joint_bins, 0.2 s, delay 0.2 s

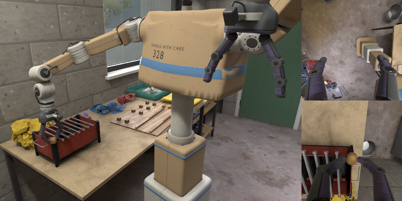R joints 63 41 -79 53 -71 -10 88, 426 -423 157, 0 2 -100, 98 18 1, 25, tips 0 -20 146, 0 21 147. L joints 158 42 -135 110 -84 45 -129, 322 360 559, 0 0 -100, 0 -100 0, 126, tips 0 75 146, 0 -74 147. Torso joints 723. Base. Camera 755 527 672, -68 -65 -34, -70 72 1

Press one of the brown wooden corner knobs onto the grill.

128 128 128 128 128 128 128 22 128 126 129 128 132 129 128 128 128 128 128 128 128 255 128 128 128 128 128 128 128 128 128 128
